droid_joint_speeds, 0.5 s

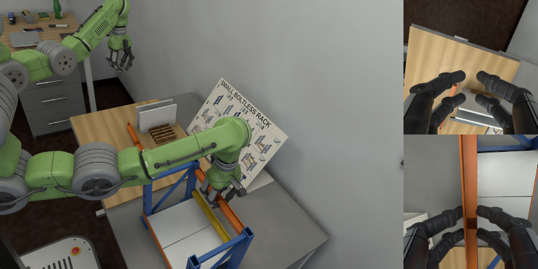R joints 15 -2 77 34 130 136 -65, 548 -319 210, 6 -1 -100, -100 0 -6, 12, tips 18 -14 145, 18 14 146, -18 14 146, -18 -14 146. L joints 27 11 63 44 106 164 -84, 521 418 250, 0 -1 -100, 96 28 0, 14, tips 18 15 147, 18 -15 147, -18 -15 147, -18 15 146. Torso joints 781. Base. Camera 176 -666 872, 46 60 -65, 85 -51 13

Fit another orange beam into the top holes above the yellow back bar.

[0.00, 0.00, -0.06, 0.03, 0.04, -0.05, 0.04, 1.00, 0.000, 0.000, 0.000, 0.000, 0.000, 0.000, 0.000, 0.000, 0.000, 0.000, 0.000, 0.000, 0.00, 0.00, 0.00, 0.00, 0.00, 0.00, 0.00, 0.89, 0.000, 0.000, 0.000, 0.000, 0.000, 0.000, 0.000, 0.000, 0.000, 0.000, 0.000, 0.000, 0.000, 0.000, 0.000, 0.000]
